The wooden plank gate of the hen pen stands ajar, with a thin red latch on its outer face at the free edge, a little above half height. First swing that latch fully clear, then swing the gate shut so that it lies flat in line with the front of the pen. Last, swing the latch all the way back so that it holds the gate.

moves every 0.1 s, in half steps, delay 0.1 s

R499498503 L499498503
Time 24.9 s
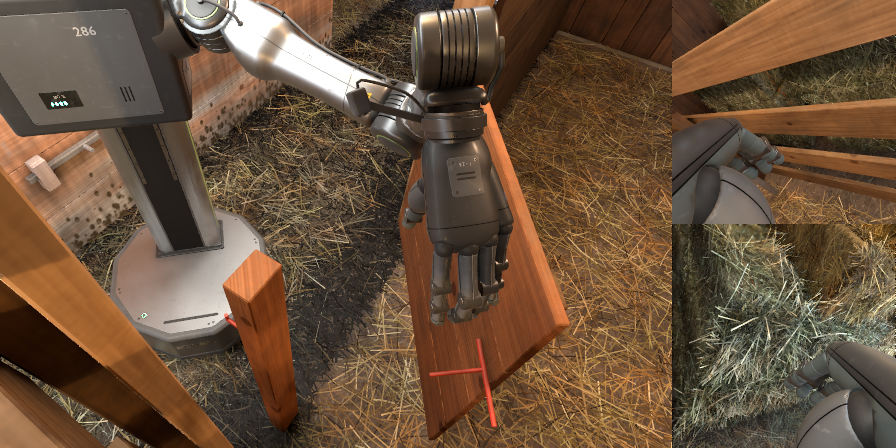C554 R295604301500600500520500402114t518487647i525624648m505625649r485625645l467623622e240614353 L533614320500600500480500598114t518513647i525376648m505376649r485375645l467377622e537624399

Lt508496502i500496499m500499500
Lt544469501i502482492m500489498r500495499l500499500
Lt568433484i504466480m500473495r498486495l497495497
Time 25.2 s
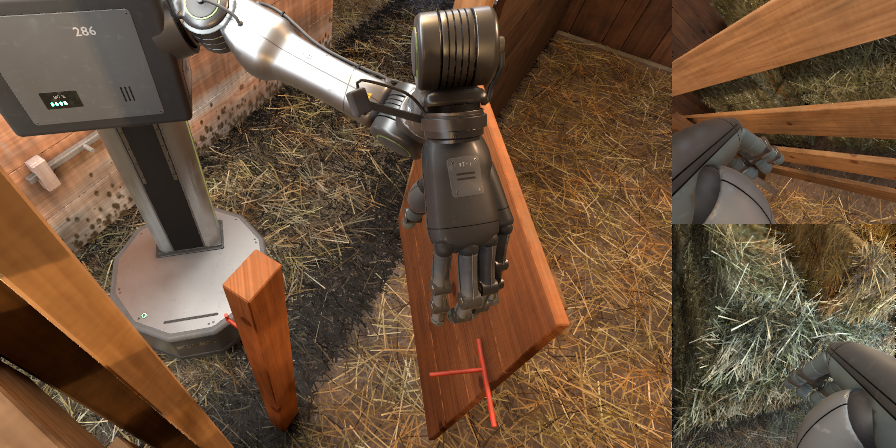C554 R295604301500600500520500402114t518487647i525624648m505625649r485625645l467623622e241614353 L533614320500600500480500598114t523511648i525375648m505375649r485375645l467377622e537624399

Lt560403460i506460471m500459486r496465482l492489492
Lt514396444i505471476m501456476r495465480l488481484
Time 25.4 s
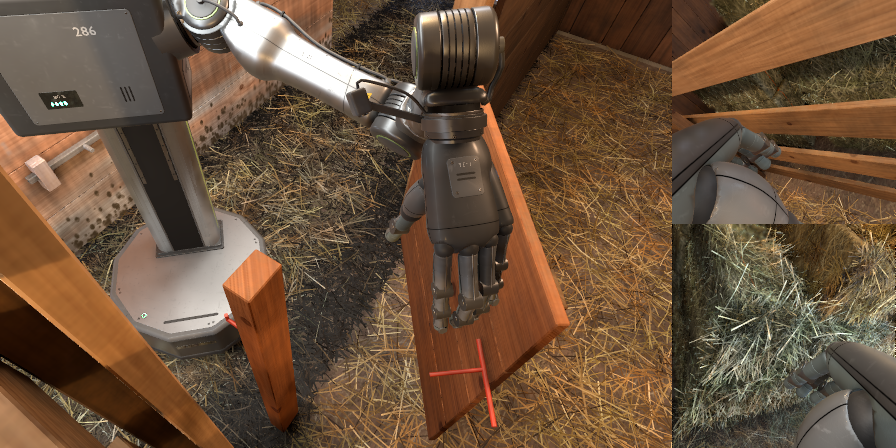C554 R295604301500600500520500402114t518487647i525624648m505625649r485625645l467623622e241614353 L533614320500600500480500598097t575470643i528352637m505356646r484365642l465375621e537624399

Lt481424454m501475483r496471479l489481482
Lt477463477i501494493m500485486r498489491l493489489
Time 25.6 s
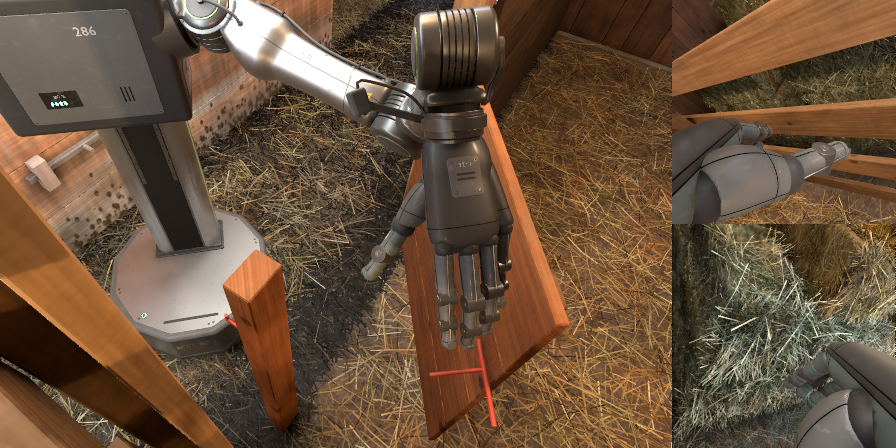C554 R295604301500600500520500402114t518487647i525624648m505625649r485625645l467623622e241614353 L533613320500600500480500598051t591400601i531335622m505327631r481338627l458365614e537624399

Lt488490495i500500499m500495495l497495494
Li499522512m500510507r500506504
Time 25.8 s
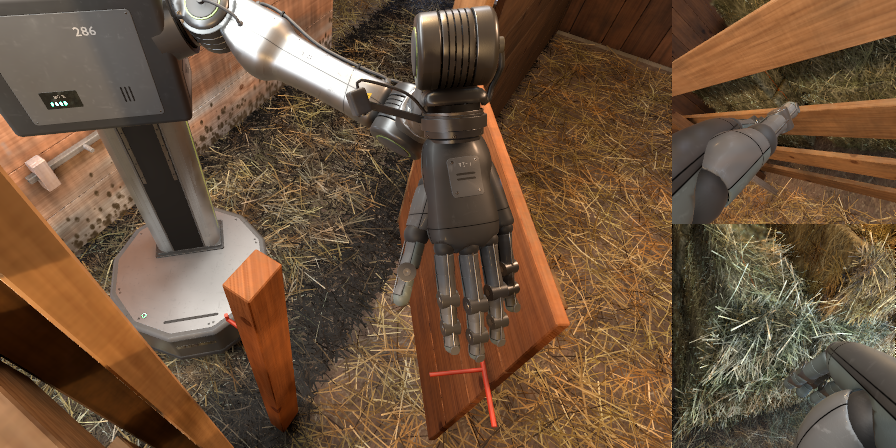C554 R295604301500600500520500402114t518487647i525624648m505625649r485625645l467623622e241614353 L533613320500600500480500598034t572379589i531333620m505321624r480331620l454359608e537624399

Lt503504503i497549513m500543519r502528515l501508505
Lt502505505i497563502m500567513r504555513l505532510
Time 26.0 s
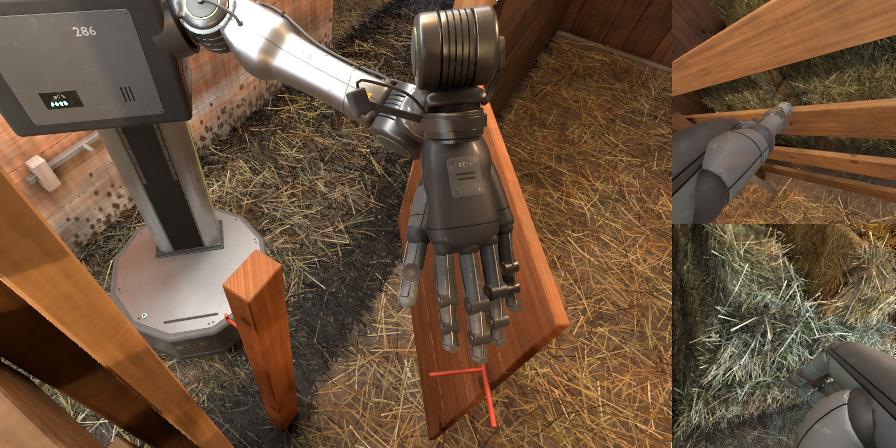C554 R295604301500600500520500402114t518487647i525624648m505625649r485625645l467623622e241614353 L533613320500600500480500598025t572379589i530345630m505326629r480336624l454360609e537624399

Lt503506505i498548491m500561498r504556503l507551504
Lt504504503m500535493r502543493l506545495
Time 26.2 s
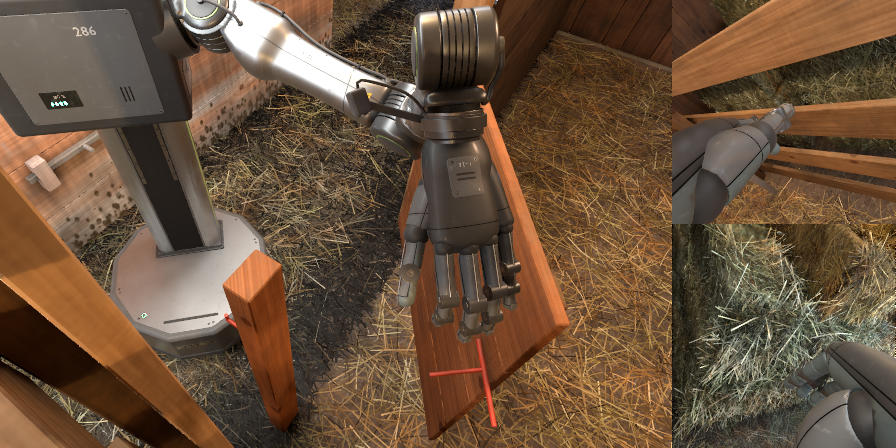C554 R295604301500600500520500402114t518487647i525624648m505625649r485625645l467623622e241614353 L533613320500600500480500598000t573383593i528391632m505375641r483374636l457381619e537624399

Lm500513496r501521493
Lt502501500m500506497
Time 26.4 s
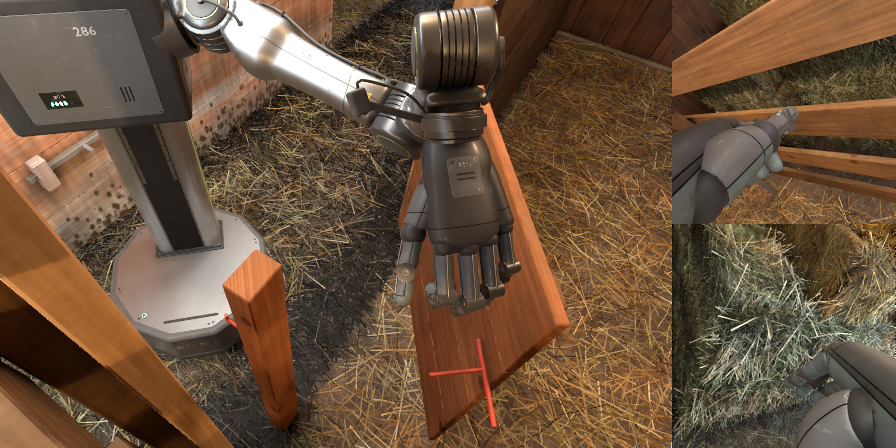C554 R295604301500600500520500402114t518487647i525624648m505625649r485625645l467623622e241614353 L533613320500600500480500598000t576385595i528404625m505395635r484400630l461412613e537624399

Li500501499m500505497r500506497l501505496
L502510503497502499500i499512494m501516491r501515491l502513492
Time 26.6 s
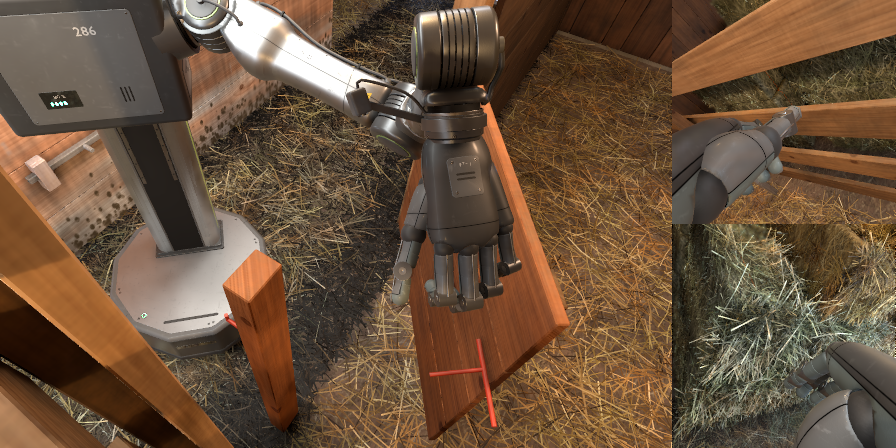C554 R295604301500600500520500402114t518487647i525624648m505625649r485625645l467623622e241614353 L533613320500600500480500598000t577386595i528405625m505399633r484405628l462416611e537624399

L507530505496502497500i499515491m501517491r501517489l502514490
L515556506493504495500i499510494m500511493r501511493l501509494
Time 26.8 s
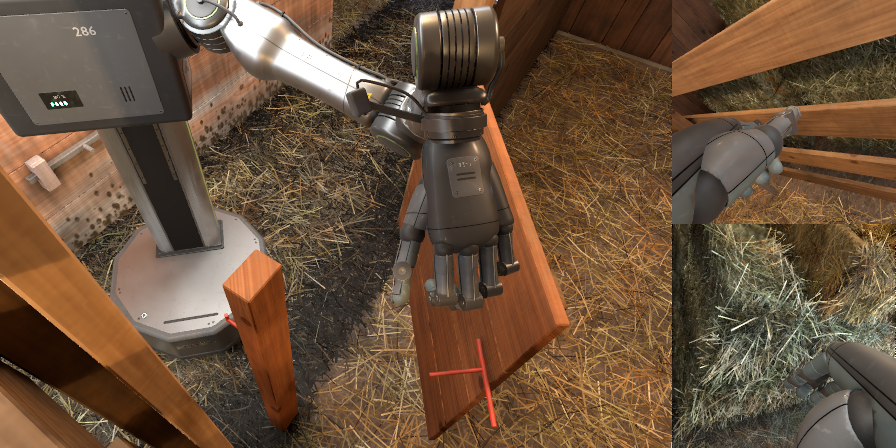C554 R295604301500600500520500402114t518487647i525624648m505625649r485625645l467623622e241614353 L533614320500600500480500598000t576386595i527411621m506408628r485414623l463424605e537625401

L521576509490506494500i500504498m500504498
L525592509489508492500t498499500i500503498m500504497r500503497l500502498
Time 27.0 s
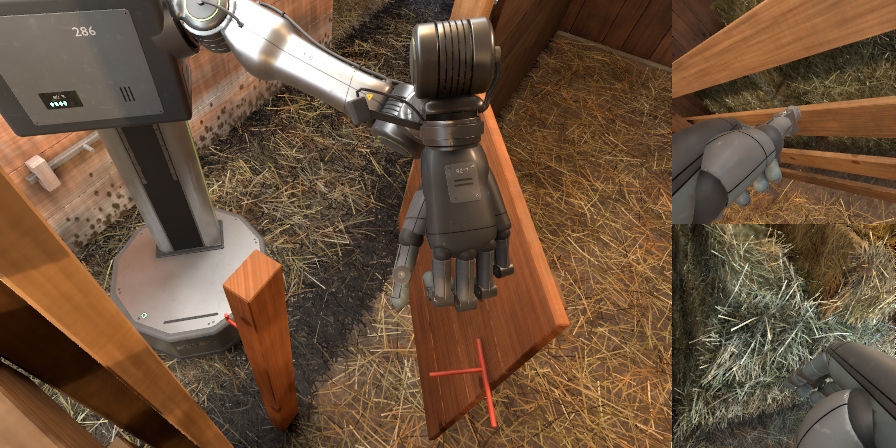C554 R295604301500600500520500402114t518487647i525624648m505625649r485625645l467623622e240614353 L535619320502600498481503598000t576386595i527418617m506415624r485421618l464430601e539629405

L530606508486508492500t500501500i500503498m500504498r500503498
L533618509485510490500
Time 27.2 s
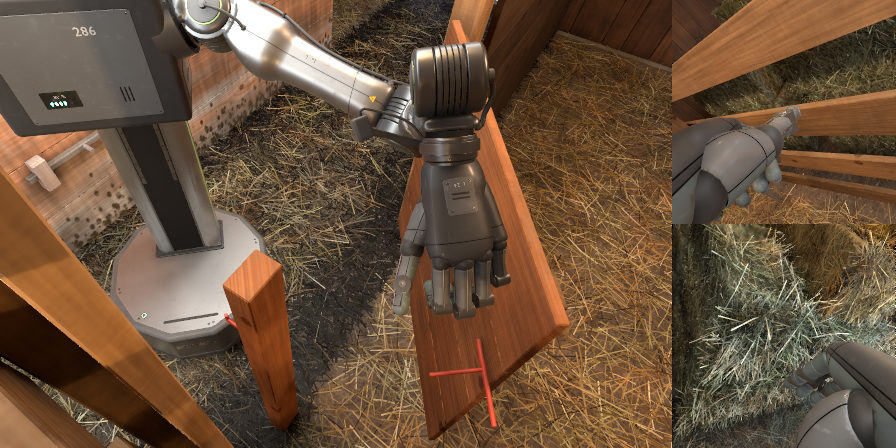C554 R295604301500600500520500402114t518487647i525624648m505625649r485625645l467623622e240614353 L537627320504600494484506598000t576386595i527420616m506417623r485422616l464431600e541634412

L533626509483510491500t501501500l500501500
L535632510483510491500
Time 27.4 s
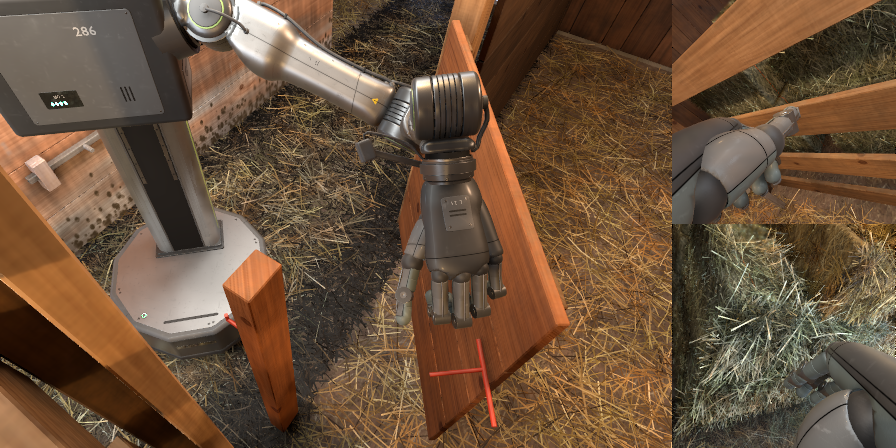C554 R295604301500600500520500402114t518487647i525624648m505625649r485625645l467623622e240614353 L540637320507599490487511599000t576386595i527421615m506419622r485424616l464431599e543641420

L535634510483510491500
L535634510485510490500
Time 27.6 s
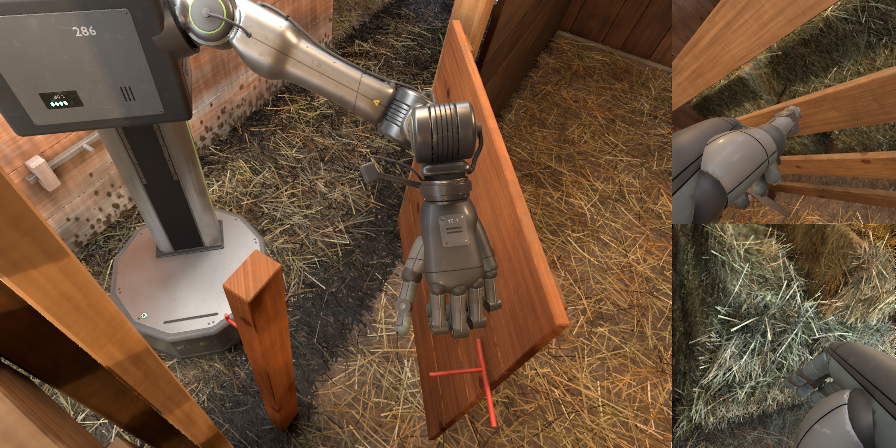C554 R296604301500600500520500402114t518487647i525624648m505625649r485625645l467623622e241614353 L543648321509598485490516598000t576387595i527421615m506419622r485424616l464432600e544647427

L535634510485510490500
L534634508485508490500
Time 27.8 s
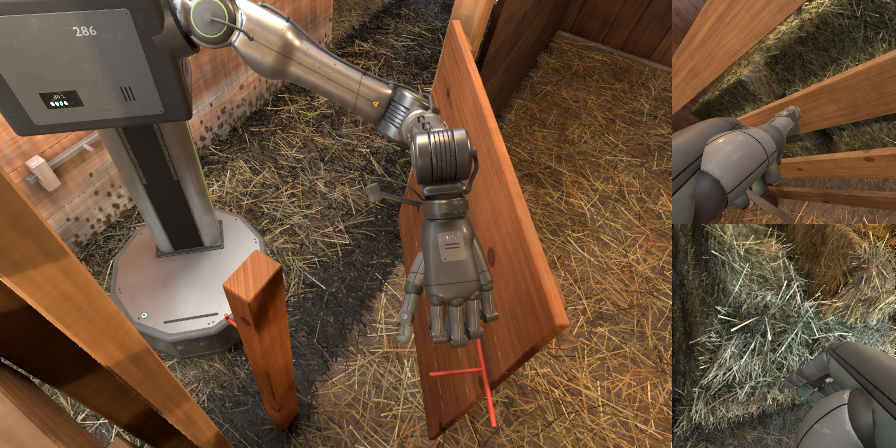C554 R296604301500600500520500402114t518487647i525624648m505625649r485625645l467623622e241614353 L546660321511598481493520598000t576387595i527421615m506419622r485424616l464432600e543652434

L536636507485508490500
L534636508486508492500
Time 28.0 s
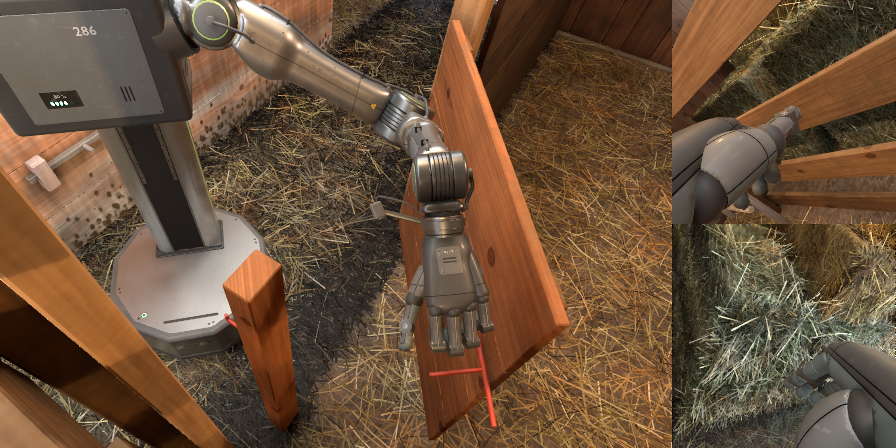C554 R296604301500600500520500402114t518487647i525624648m505625649r485625645l467623622e241614353 L549671321514596477496524597000t576387595i527421615m506419622r485424616l464432600e541659439

L535634510486508492500
L537634509486508492500
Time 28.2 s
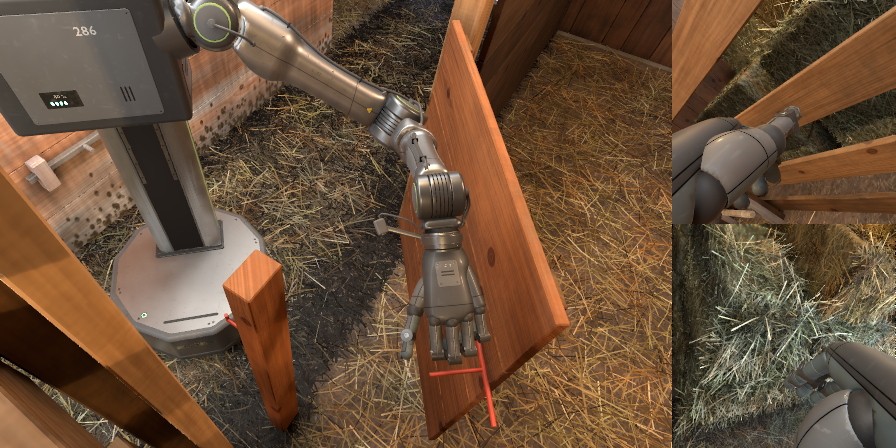C554 R296604301500600500520500402114t518487647i525624648m505625649r485625645l467623622e241614353 L552682321515595473500528596000t576387595i527421615m506419622r485424616l464432600e539665443

L537634509488506491500
L536634507489506492500
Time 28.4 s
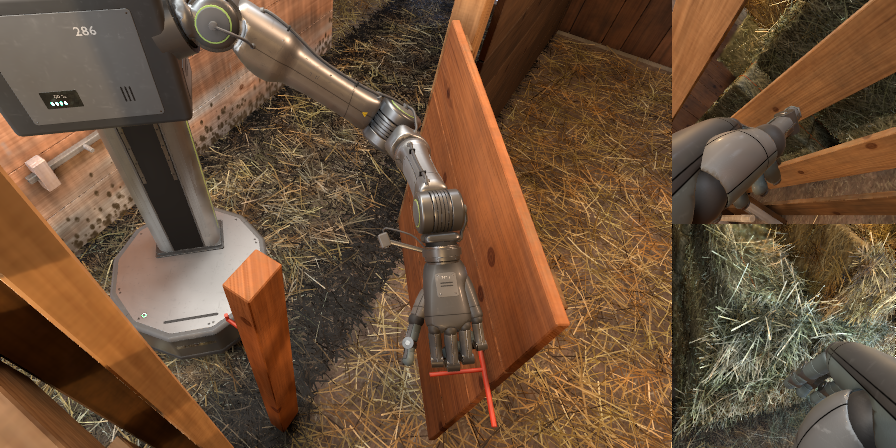C554 R296604301500600500520500402114t518487647i525624648m505625649r485625645l467623622e241614353 L556694322517593469503531595000t576387595i527421615m506419622r485424616l464432600e536670446

L534634508489506492500
L534634508490506494500
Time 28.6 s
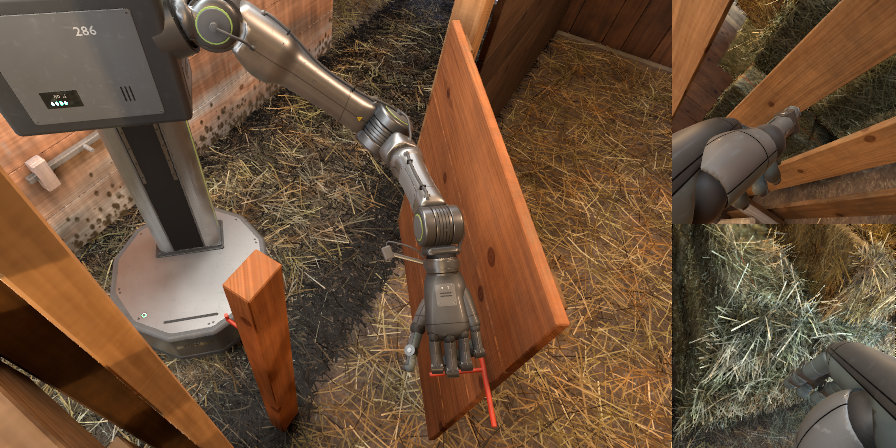C554 R296604301500600500520500402114t518487647i525624648m505625649r485625645l467623622e241614353 L559705322518592466505534594000t576387595i527421615m506419622r485424616l464432600e533676447

L534630508492504493500
L533622506493504495500
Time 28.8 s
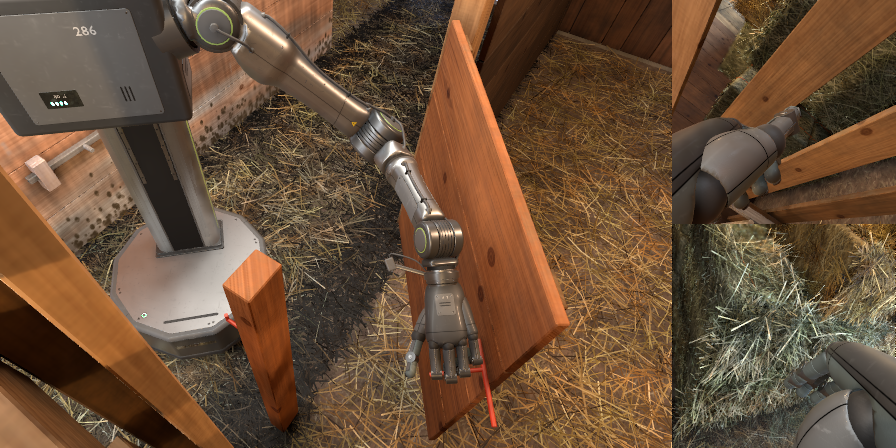C554 R296604301500600500520500402114t518487647i525624648m505625649r485625645l467623622e241614353 L562716322518591462507537593000t576387595i527421615m506419622r485424616l464432600e529680447

L531612506494504494500
L528598505495502496500
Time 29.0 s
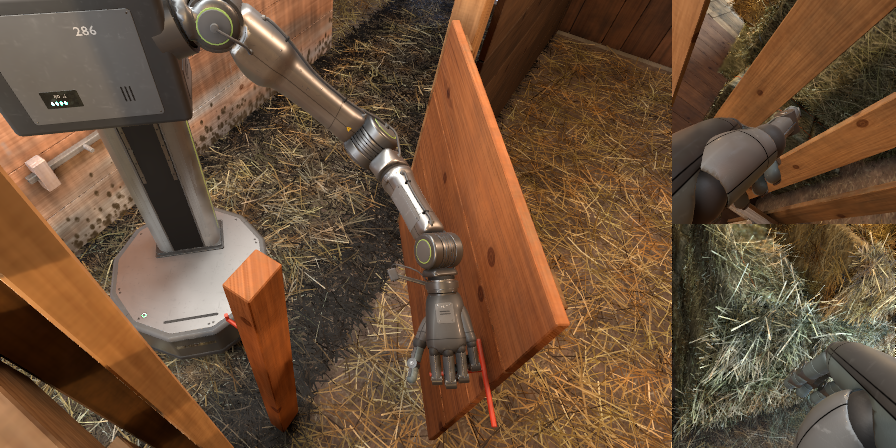C554 R296604301500600500520500402114t518487647i525624648m505625649r485625645l467623622e241614353 L565727323519590461509538592000t576387595i527421615m506419622r485424616l464432600e526683445

L524584505
L516558505498500497500
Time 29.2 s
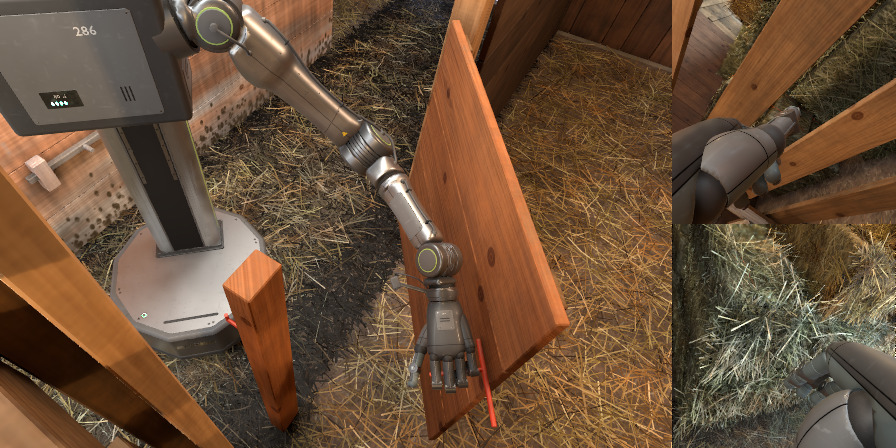C554 R296604301500600500520500402114t518487647i525624648m505625649r485625645l467623622e241614353 L567735323520589459510540591000t576387595i527421615m506419622r485424616l464432600e524685442

L508532502
L504510503499500498500
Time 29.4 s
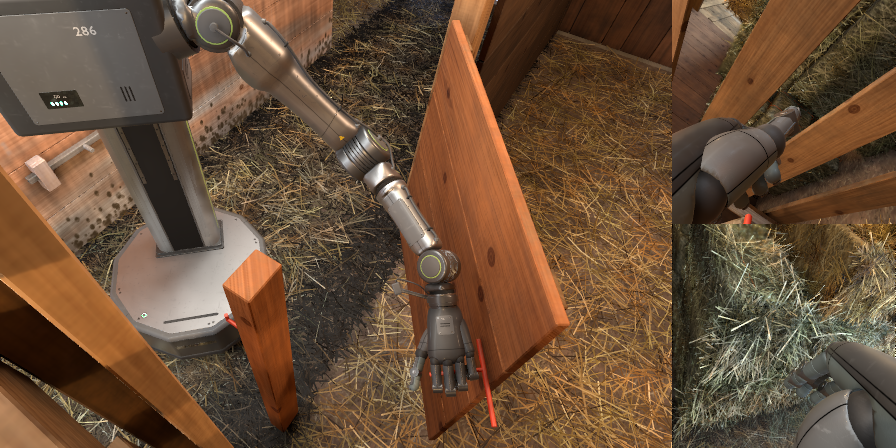C554 R296604301500600500520500402114t518487647i525624648m505625649r485625645l467623622e241614353 L569740323520589459510540591000t576387595i527421615m506419622r485424616l464432600e523686441

hold
hold
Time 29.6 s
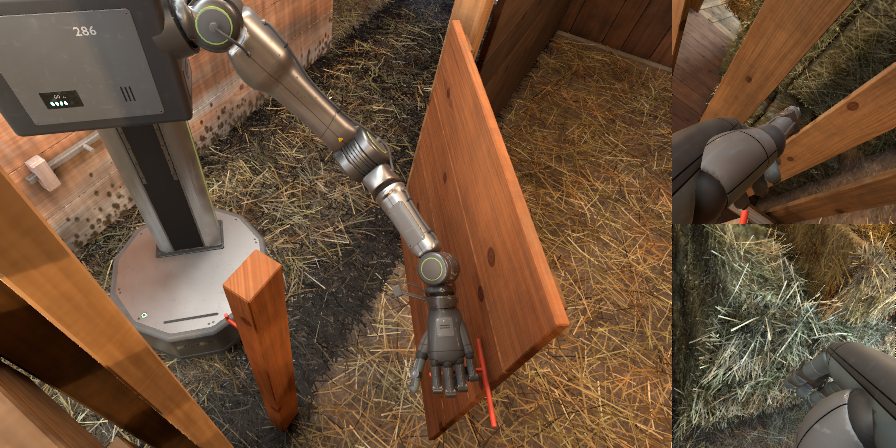C554 R296604301500600500520500402114t518487647i525624648m505625649r485625645l467623622e241614353 L569741323521589459511540591000t576387595i527421615m506419622r485424616l464432600e523686441

hold
L503516498
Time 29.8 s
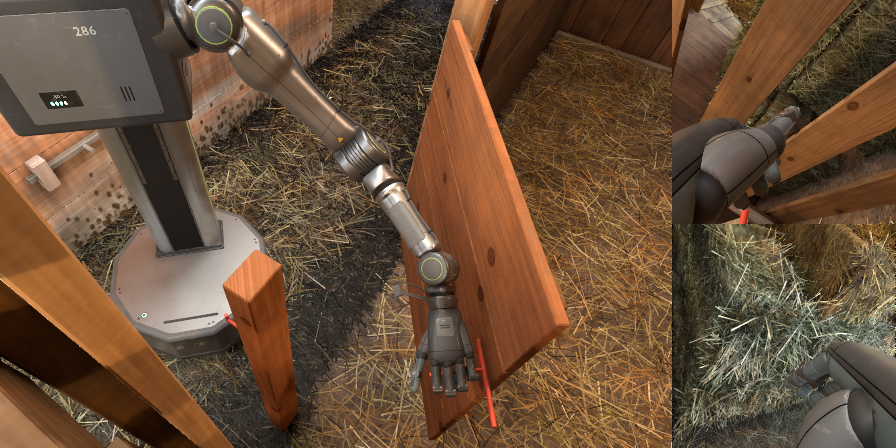C554 R296604301500600500520500402114t518487647i525624648m505625649r485625645l467623622e241614353 L569741323520589458511540591000t576387595i527421615m506419622r485424616l464432600e523686441

L508536493
L511558491
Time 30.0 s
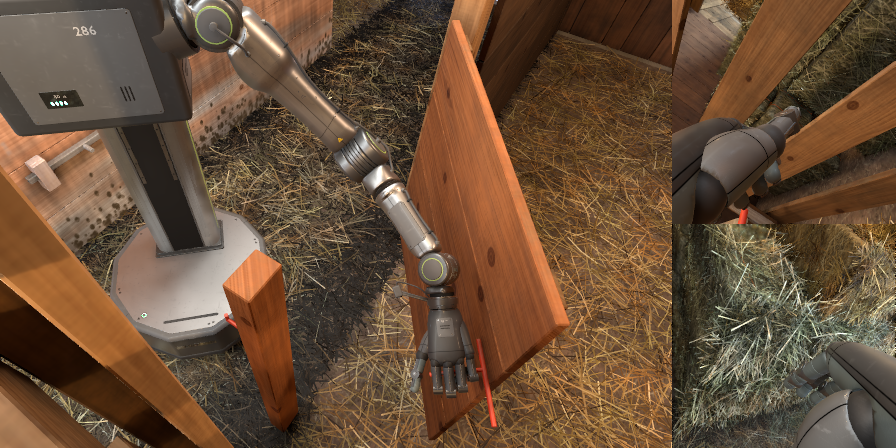C554 R295604301500600500520500402114t518487647i525624648m505625649r485625645l467623622e241614353 L569743323520589459511540591000t576387595i527421615m506419622r485424616l464432600e522686439

L516568491
L518572499
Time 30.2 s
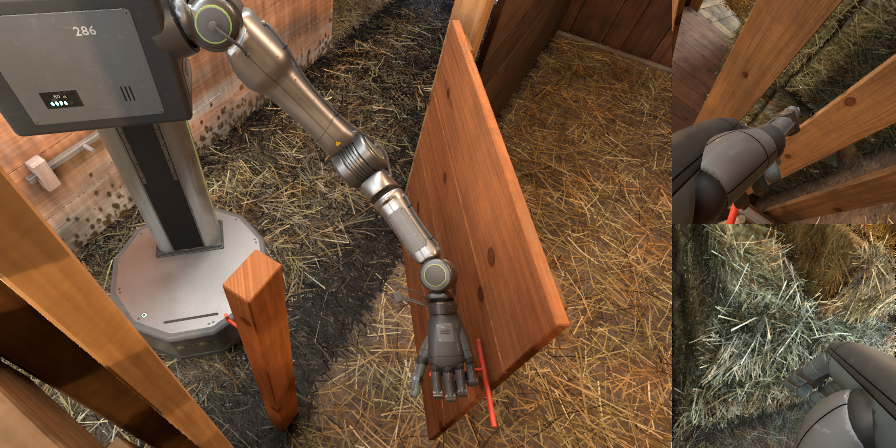C554 R296604301500600500520500402114t518487647i525624648m505625649r485625645l467623622e241614353 L571749322520589458511540591000t576387595i527421615m506419622r485424616l464432600e521687434

L518572504i500502499m500502498r500502498l500501499
L518564515i500509490m500510489r500509490l501507491
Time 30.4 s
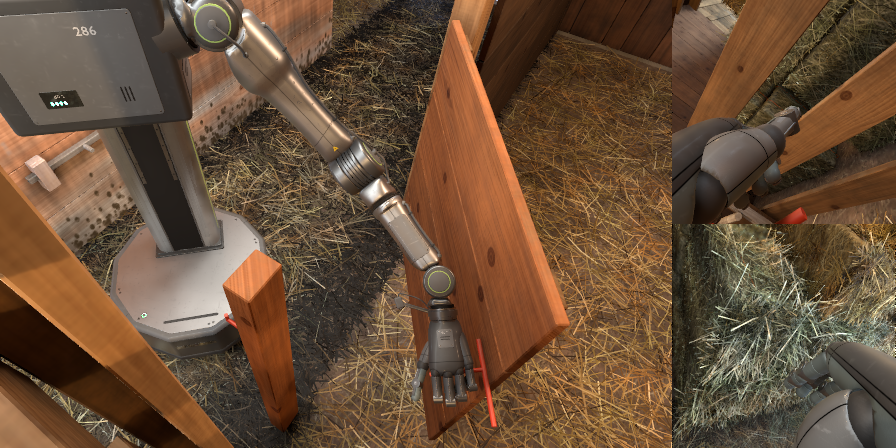C554 R296604301500600500520500402114t518487647i525624648m505625649r485625645l467623622e241614353 L572755322520589458510540591000t576387595i527421615m506419621r485424615l464432600e519686428

L515554526i500510488m500511487r500511488l501508490
L512536534i500509488m500510487r500510487l501507489
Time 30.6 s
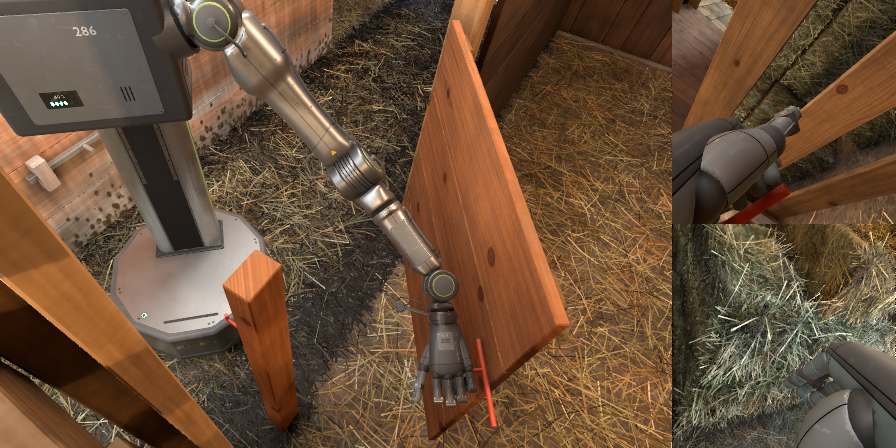C554 R296604301500600500520500402114t518487647i525624648m505625649r485625645l467623622e241614353 L574761323520589458510540591000t576387595i527429607m506427612r485432607l465438592e518685424

L507520537i500505492m500506491r500506491l500502496
L506508536i500501499m500501499r501501499l500501499
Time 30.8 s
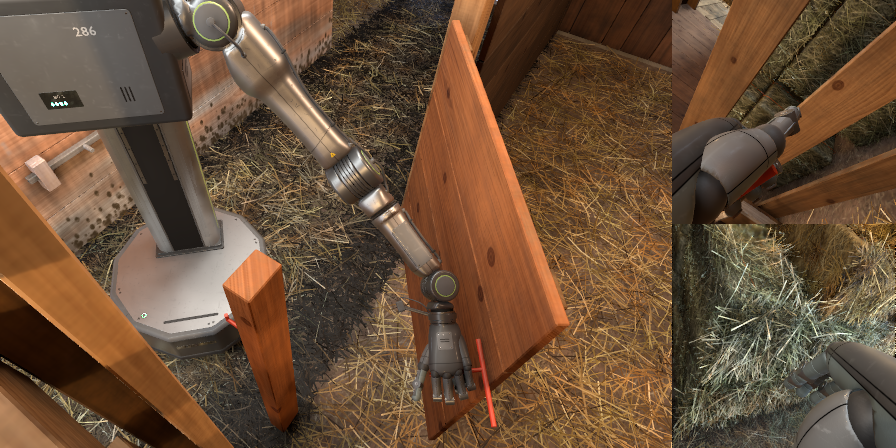C554 R296604301500600500520500402114t518487647i525624648m505625649r485625645l467623622e240614353 L575764326520589459511540591000t576387595i527433601m506432606r485436600l465440588e518685423

Lt498498500i500501498m500501498r500501498l500501499
Lt495497499i500501498m500501498r500501498
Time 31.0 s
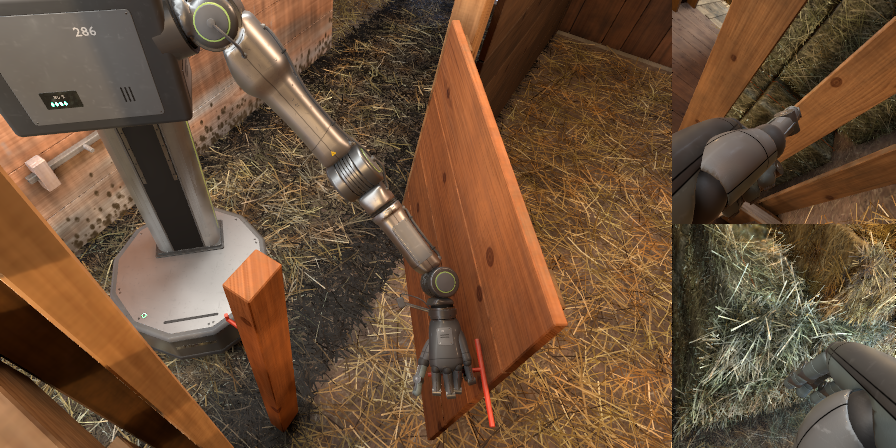C554 R296604301500600500520500402114t518487647i525624648m505625649r485625645l467623622e241614353 L575764328520589458511540591000t576386595i527433601m506432606r486437601l465440589e519686426

Lt493497499r500501498
Lt495498499i500501498m500502497r500501498l500501498
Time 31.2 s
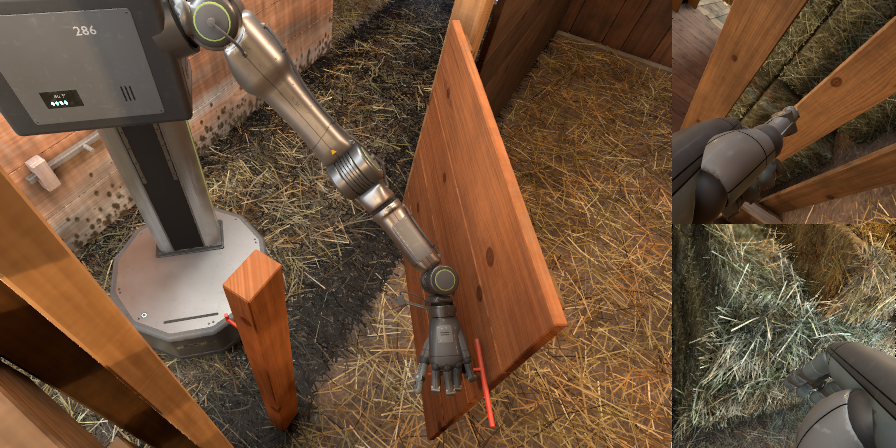C554 R296604301500600500520500402114t518487647i525624648m505625649r485625645l467623622e241614353 L575764328520589458511540591000t572384594i527434598m506433603r486438598l465441588e519686426

Lt496498499i500502497m500502497r500501497
Lt496498499i500502497m500502496l500501498
